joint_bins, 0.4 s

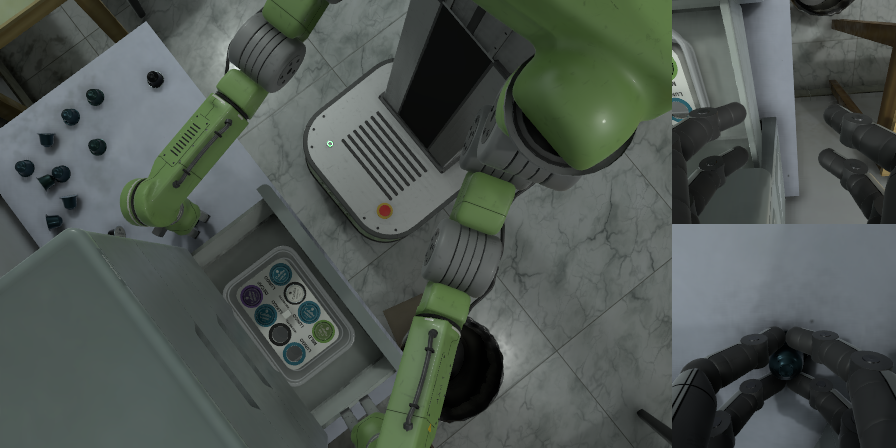R joints -12 1 49 40 35 -109 -63, 534 -101 6, 0 0 -100, -34 94 0, 0, tips 19 -6 147, 18 9 147, -18 9 147, -18 -7 147. L joints 31 -6 76 44 56 -139 -73, 492 424 186, 10 -1 -99, 12 99 0, 54, tips 19 35 146, 18 -35 146, -18 -35 147, -18 35 146. Torso joints 713. Base. Camera 371 177 1230, -5 -6 -100, -78 63 0

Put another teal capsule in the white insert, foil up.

129 120 143 132 138 114 134 0 127 133 126 128 124 126 128 124 126 128 134 126 128 128 128 128 128 128 128 110 128 128 128 128 128 128 128 128 128 128 128 128 128 128 128 128
